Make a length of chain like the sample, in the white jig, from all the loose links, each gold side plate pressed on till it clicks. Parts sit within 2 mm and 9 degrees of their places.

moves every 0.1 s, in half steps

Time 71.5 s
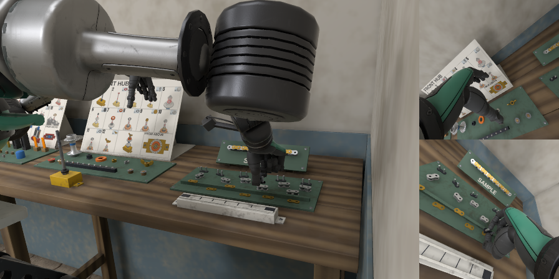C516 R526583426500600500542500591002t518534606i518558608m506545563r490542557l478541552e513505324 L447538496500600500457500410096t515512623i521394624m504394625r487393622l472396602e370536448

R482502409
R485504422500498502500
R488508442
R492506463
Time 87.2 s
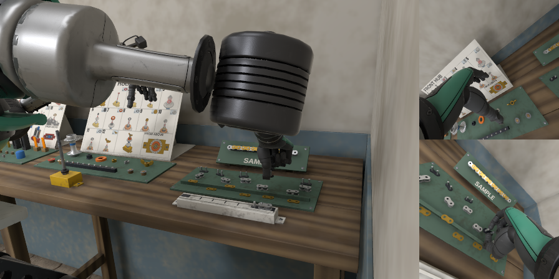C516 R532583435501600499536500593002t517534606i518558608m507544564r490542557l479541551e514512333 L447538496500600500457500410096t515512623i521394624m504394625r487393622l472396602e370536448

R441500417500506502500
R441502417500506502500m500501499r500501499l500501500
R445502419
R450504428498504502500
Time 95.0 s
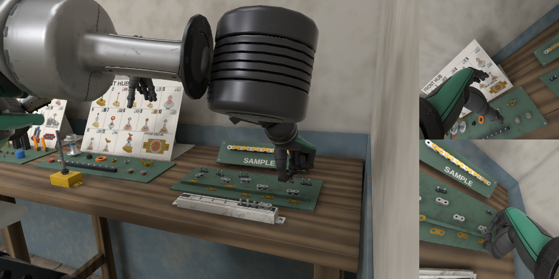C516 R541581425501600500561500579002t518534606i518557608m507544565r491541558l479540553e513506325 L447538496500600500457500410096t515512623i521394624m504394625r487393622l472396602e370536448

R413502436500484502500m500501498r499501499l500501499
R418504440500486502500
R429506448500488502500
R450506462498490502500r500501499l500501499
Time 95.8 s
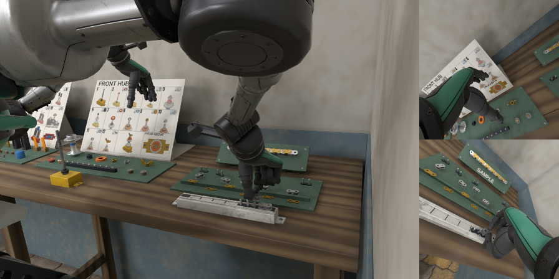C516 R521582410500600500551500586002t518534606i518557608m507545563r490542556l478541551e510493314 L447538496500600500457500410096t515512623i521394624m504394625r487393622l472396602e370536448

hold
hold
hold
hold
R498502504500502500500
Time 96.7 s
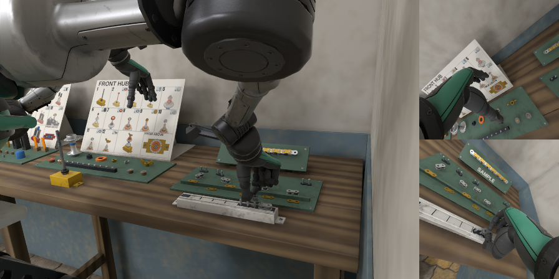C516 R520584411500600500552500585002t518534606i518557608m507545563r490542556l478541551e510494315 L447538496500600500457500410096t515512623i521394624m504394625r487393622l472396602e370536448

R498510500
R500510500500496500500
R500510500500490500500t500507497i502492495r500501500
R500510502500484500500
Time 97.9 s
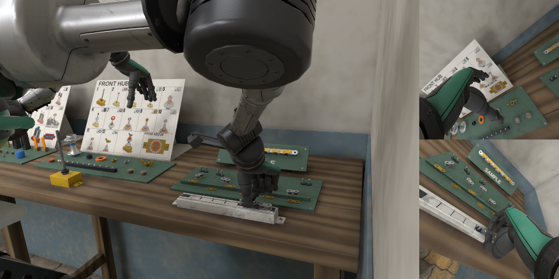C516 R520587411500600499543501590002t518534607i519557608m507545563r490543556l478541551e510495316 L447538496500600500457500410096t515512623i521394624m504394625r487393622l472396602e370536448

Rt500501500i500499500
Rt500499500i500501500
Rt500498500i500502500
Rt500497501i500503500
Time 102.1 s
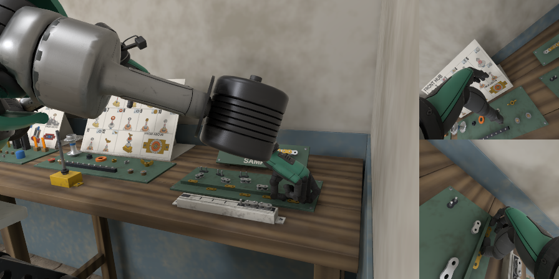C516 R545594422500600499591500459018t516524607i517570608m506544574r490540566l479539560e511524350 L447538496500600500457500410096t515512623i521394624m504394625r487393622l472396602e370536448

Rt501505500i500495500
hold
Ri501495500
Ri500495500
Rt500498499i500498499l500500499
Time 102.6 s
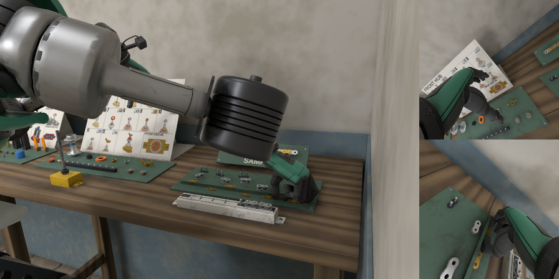C516 R545594422500600499591500459013t517527607i517566608m506544574r490540566l479539560e511524350 L447538496500600500457500410096t515512623i521394624m504394625r487393622l472396602e370536448

Rt500501498i501496498m500500498r500501498l500500498
R500494500t500503498m500500497r500500497l501500497
R500480500t500505499i500496499m500500497
R496466498i500496499m500500497r500500497l501500497
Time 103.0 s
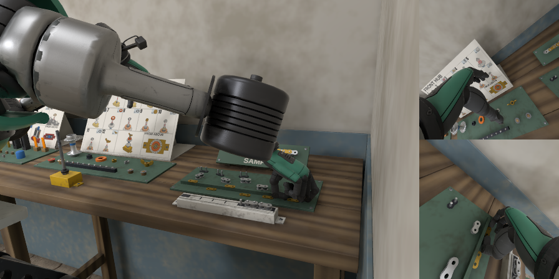C516 R545593422499600499591500459013t518527607i518566608m506544571r491540563l479539557e512523350 L447538496500600500457500410096t515512623i521394624m504394625r487393622l472396602e370536448

R491458493500498500500m500500497r500500497
R478458485t500504498i501495498m500500497l500500497
R461464475500496500500m500500497r500500497
R446474466498496500500
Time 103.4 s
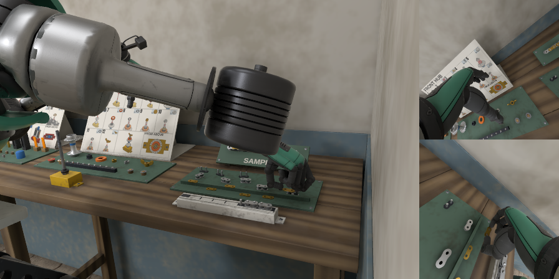C516 R540585419500600499592500461013t518527607i517566608m506544568r491540560l479539554e513520345 L447538496500600500457500410096t515512623i521394624m504394625r487393622l472396602e370536448

R435488456498496500500m500500497r499501498l500501498
R431498456500496502500e504478462
R434504458500496502500
R447504468500496502500m500501498r500501499l500501499
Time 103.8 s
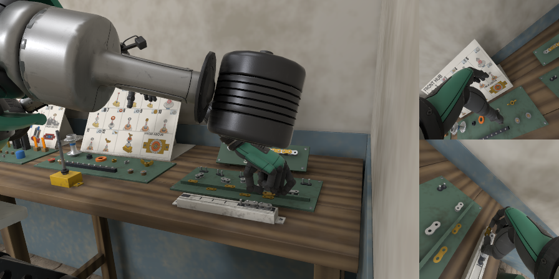C516 R527583411500600499593500463013t518527607i518566608m506544565r490541558l479540552e514516338 L447538496500600500457500410096t515512623i521394624m504394625r487393622l472396602e370536448

R463506476
R479504486
Rr500501499l500501500
hold
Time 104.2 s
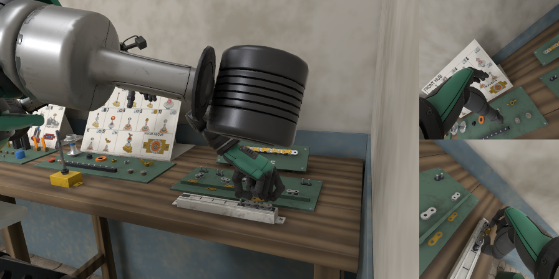C516 R522584407499600499593500464013t518527607i518566608m506545563r490542557l478541552e514515335 L447538496500600500457500410096t515512623i521394624m504394625r487393622l472396602e370536448

R500500500
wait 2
R500502504500498500500
R501506508
R501508508
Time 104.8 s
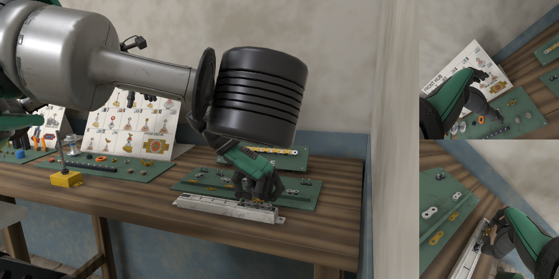C516 R522585408499600499594500465013t518527607i518566608m506545563r490542557l478541552e514516336 L447538496500600500457500410096t515512623i521394624m504394625r487393622l472396602e370536448

R500506504
R500504500
R500502500
R500502500
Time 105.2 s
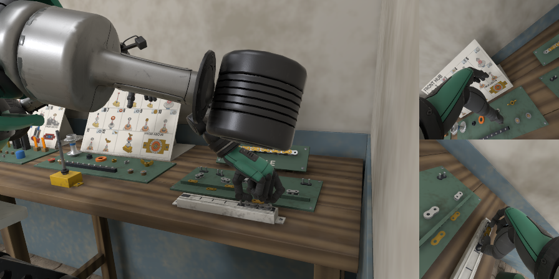C516 R522586408499600499594500465013t518527607i518566608m506545563r490542557l478541552e513516336 L447538496500600500457500410096t515512623i521394624m504394625r487393622l472396602e370536448

hold
hold
Rt500503499i501496498
Rt500501499i500498499
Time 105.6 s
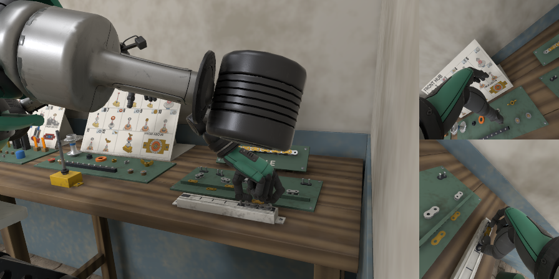C516 R522586408499600499594500465013t518527607i518566608m506545563r490542557l478541552e513516336 L447538496500600500457500410096t515512623i521394624m504394625r487393622l472396602e370536448

Rt500499500i500501500
Rt500498500
Rt500497500i500502500
Rt500497500i500503500
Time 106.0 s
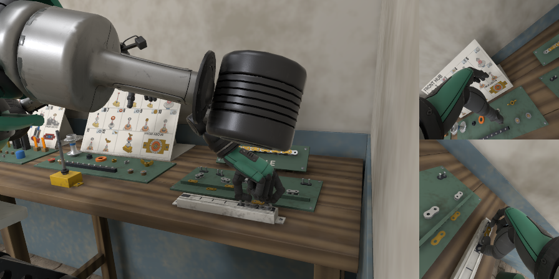C516 R522586408499600499594500465015t518526606i518567608m506545563r490542557l478541552e513516336 L447538496500600500457500410096t515512623i521394624m504394625r487393622l472396602e370536448

Rt499496501i499504500
Rt499496501
R500498500
R500492500t500497500
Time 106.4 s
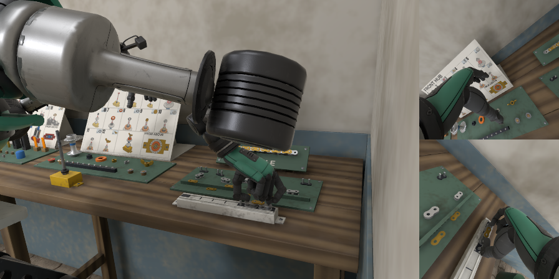C516 R522586408499600499594500465021t517522607i517571608m506545563r490542557l478541552e514516336 L447538496500600500457500410096t515512623i521394624m504394625r487393622l472396602e370536448

R500484500
R500486500500494498500t500501500m500499503r500500502l500500502
R500492500500486498500t500502500m500500506r500497503l500500503
R500498498500470500500m500500506r500498506l500499503
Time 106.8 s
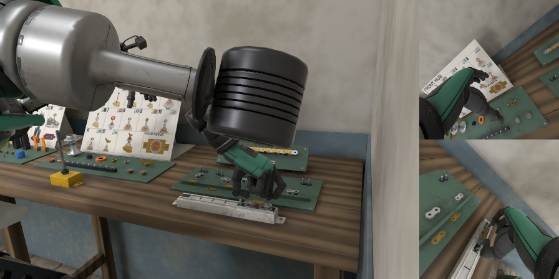C516 R522584408500600499595500469021t517521607i517571608m506544566r490541559l478541553e514515335 L447538496500600500457500410096t515512623i521394624m504394625r487393622l472396602e370536448

R502500498500456500500m500500506r500500504l501498505
R502500498500442500500m500499505r500500503l501498503
R502498498500432500500t500501500r500500502l501499503
R502498498500428500500m500500502r500500502l500500502
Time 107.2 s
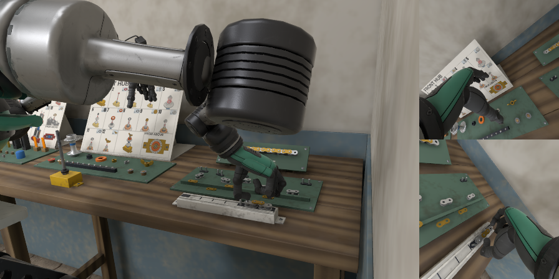C516 R523584408500600499600500506020t517522607i517571608m506543573r490540563l479539558e513509327 L447538496500600500457500410096t515512623i521394624m504394625r487393622l472396602e370536448

R502498500500428500500r500500502l500500502
R502498500502428500500m500500501r500500502
R502498500502428502500
R502498500500428502500
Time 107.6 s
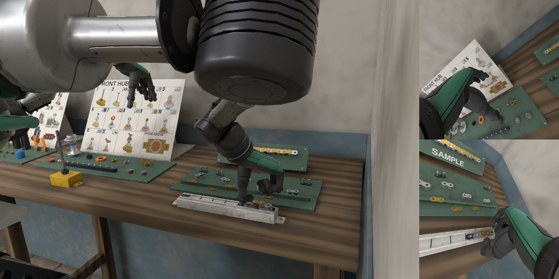C516 R523584408500600499585501553019t517523607i517571608m506543574r490540566l479539560e511499318 L447538496500600500457500410096t515512623i521394624m504394625r487393622l472396602e370536448

R504500500500430500500
R504500500502434500500
R502500498502442502500
R502500500502458502500
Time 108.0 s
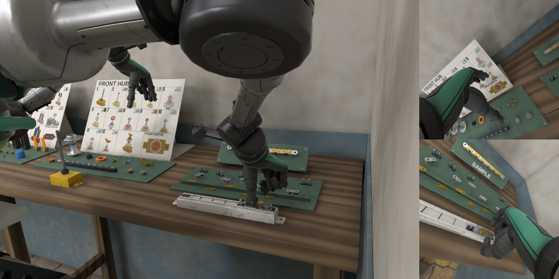C516 R524584408500600498552501585019t517523607i517571608m506543574r490540566l479539560e510493314 L447538496500600500457500410096t515512623i521394624m504394625r487393622l472396602e370536448

R502498500502474500500
R502500500500488500500
R502500500500496500500
hold
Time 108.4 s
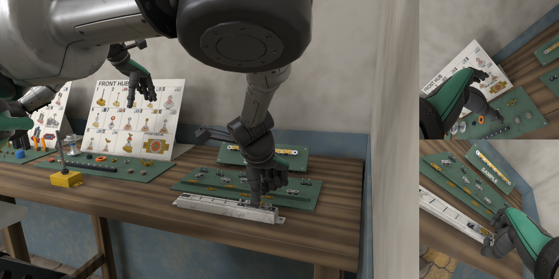C516 R524584408500600499541501591019t517523607i517571608m506543574r490540566l479539560e509492314 L447538496500600500457500410096t515512623i521394624m504394625r487393622l472396602e370536448

hold
R498500500t500502500i500497500
Rt501505500i501495500
R498502502i501495500
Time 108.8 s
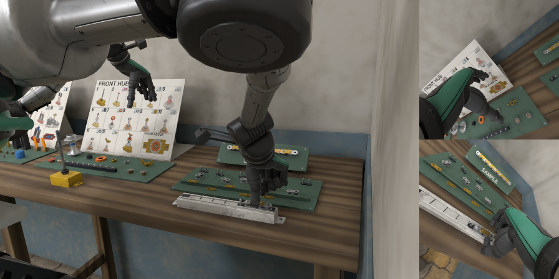C516 R524584408500600499541501591014t517526607i517567608m506543574r490540566l479539560e509492314 L447538496500600500457500410096t515512623i521394624m504394625r487393622l472396602e370536448

R498502502i501495500
R498502502t500502500i501495500
Ri501495500
R496502500t500502500i500495500
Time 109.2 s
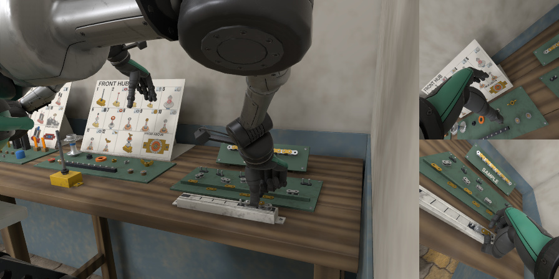C516 R524585409500600499541501591009t518529607i519561608m506543574r490540566l479539560e510492314 L447538496500600500457500410096t515512623i521394624m504394625r487393622l472396602e370536448

Rt500503500i500495500
R498502502t500504500i500495500
R500502502t500504500i501495500
Rt500504500i501495500
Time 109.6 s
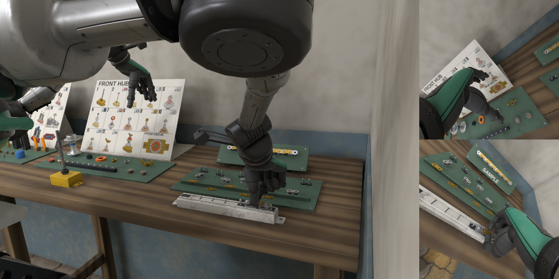C516 R523585409500600499541501591001t518533607i519556608m506543574r490540566l479539560e510493314 L447538496500600500457500410096t515512623i521394624m504394625r487393622l472396602e370536448

Rt500504499i501495499
R500502500i500496499
R498504500t500503500
R498510500t500503500
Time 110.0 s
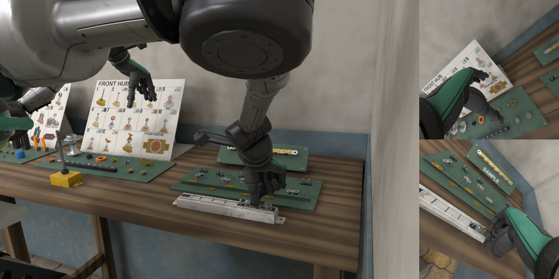C516 R523586409500600499541501591000t518537607i519551608m506543574r490540566l479539560e510493314 L447538496500600500457500410096t515512623i521394624m504394625r487393622l472396602e370536448

R498518500t500503500
R500524500t500504500
R500530498
R500530496t501500500
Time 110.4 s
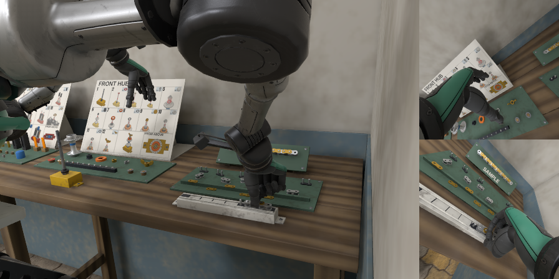C516 R523587409500600500541499591000t518539605i520551606m506543574r490540566l479539560e510494315 L447537495501600500457501410096t515512623i521394624m504394625r487393622l472396602e370536448

R500526498t500502499i500497500m500500498r500500498l500500498
R500516498t501505498i501495499m500500497r500500497l501500497
R498504496m500500497
R498498496m500500497r500500497l501501497
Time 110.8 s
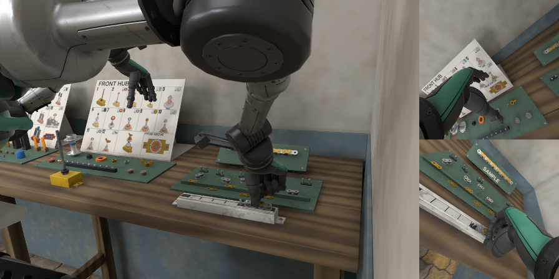C516 R523587409500600500542501591000t518539605i520550606m506543571r490540563l479539557e510494315 L447538496500600500457500410096t515512623i521394624m504394625r487393622l472396602e370536448

R498494498m500500497r500500497
R498494498t500506498i500495498m500500497l500500498
Rm500500497r500500497l500500498
Ri501494497m500500497l500500498
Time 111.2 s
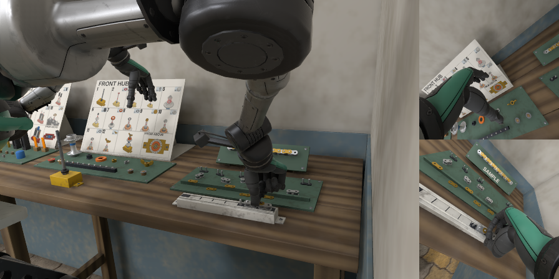C516 R523586409500600499541501591000t518540606i519550607m506543567r490540560l479540554e510493314 L447538496500600500457500410096t515512623i521394624m504394625r487393622l472396602e370536448

Rt501507497m500500497r500501497l500501498
Rm500500497l500501498
hold
R500496500i501495497
R500490500t500502498i500500498m500500502r500500502l500500502
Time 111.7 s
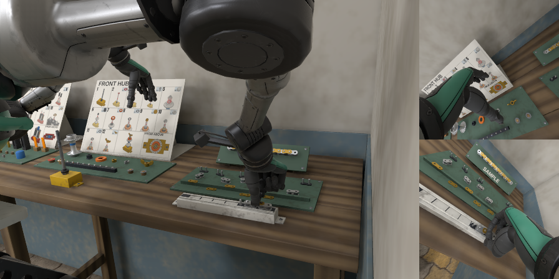C516 R523586409500600499541501591000t518540606i519550607m506543564r491541557l479541552e510493314 L447538496500600500457500410096t515512623i521394624m504394625r487393622l472396602e370536448

R502486502t500495501i499508500m500500507r500499506l500499503
R509490507t500491501i499513501l500499507
R520494518t500492501i498511501l500499505
R536498534i499506501m500500502r500500502l500499504
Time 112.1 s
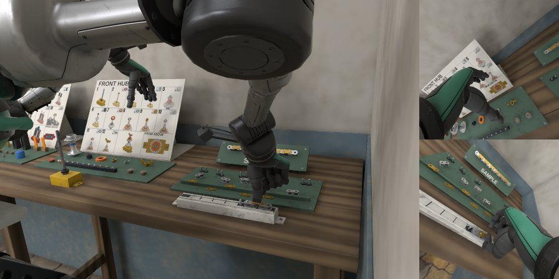C516 R526584411500600499541501591006t517532607i518562608m506543571r491540563l478540558e510494315 L447538496500600500457500410096t515512623i521394624m504394625r487393622l472396602e370536448

R553498548m500500504r500500502
R568500560500502500500m500500502
R575500567m500500502r499500502
R577500569
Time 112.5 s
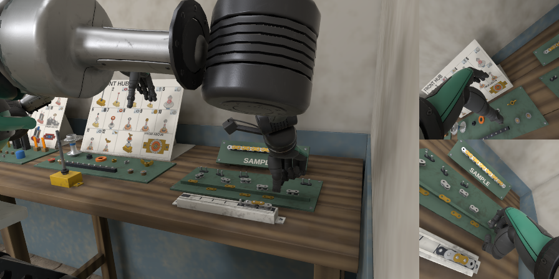C516 R539584424499600499542502591007t517531607i518563608m507543574r490540566l478539559e513504323 L447538496500600500457500410096t515512623i521394624m504394625r487393622l472396602e370536448

R577500569
R577502569500502498500
R575506569
R569512562
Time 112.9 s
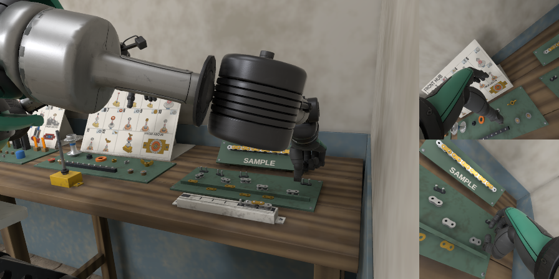C516 R554585438499600499542502591007t517531607i518563608m507543574r490540566l478539559e514516338 L447538496500600500457500410096t515512623i521394624m504394625r487393622l472396602e370536448

R559516551t500501500
R540520535500502498500
R524518521
hold
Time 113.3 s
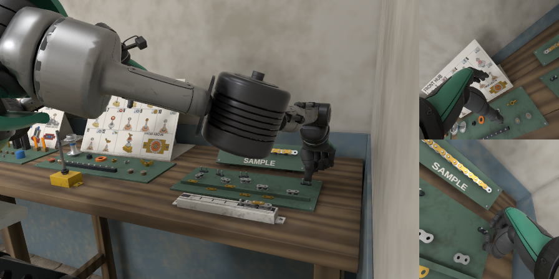C516 R561589444499600499543502590006t517532607i518563608m507543574r490540566l478539559e512522351 L447538496500600500457500410096t515512623i521394624m504394625r487393622l472396602e370536448

R504502502
hold
hold
R494506503
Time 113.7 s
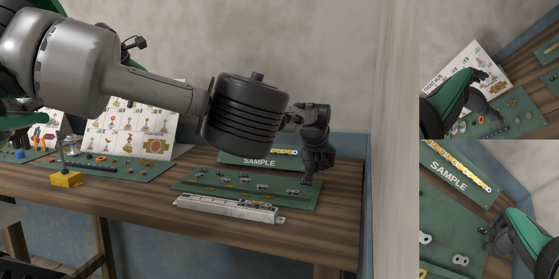C516 R562589444499600499543501590006t518532607i518563608m507543574r490540566l478539559e512523351 L447538496500600500457500410096t515512623i521394624m504394625r487393622l472396602e370536448

R489514505
R487520507
R494520503
R496518502
